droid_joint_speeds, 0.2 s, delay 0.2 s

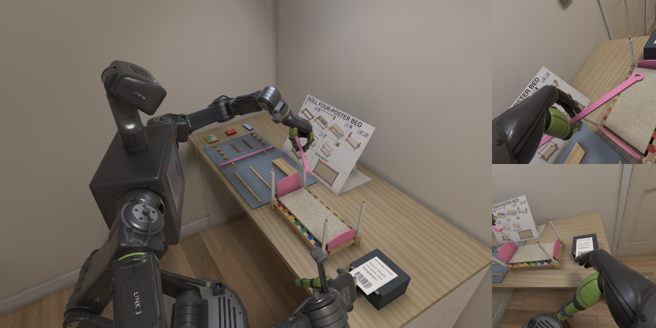R joints 54 78 -55 99 -57 56 -164, 449 -287 180, -25 71 -66, 97 18 -18, 96, tips 15 -12 123, 21 106 124, 4 106 125, -13 107 122, -28 104 102. L joints 75 50 -56 110 60 -87 46, 524 207 239, 3 -2 -100, -99 10 -4, 10, tips 15 -33 124, 24 -58 125, 6 -57 126, -10 -40 63, -21 -39 57. Torso joints 346. Base. Camera 271 -718 839, 4 82 -57, 99 -10 -7

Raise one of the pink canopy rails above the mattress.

[0.00, 0.00, 0.00, 0.01, 0.00, 0.00, 0.00, 0.00, 0.000, 0.000, 0.000, 0.000, 0.000, 0.000, 0.000, 0.000, 0.000, 0.000, 0.000, 0.000, 0.000, 0.000, 0.000, 0.19, -0.84, -0.24, -0.63, -0.47, -0.46, 0.72, 1.00, 0.000, 0.000, 0.000, 0.000, 0.000, 0.000, 0.000, 0.000, 0.000, 0.000, 0.000, 0.000, 0.000, 0.000, 0.000, 0.000, 0.000, 0.000, 0.00]
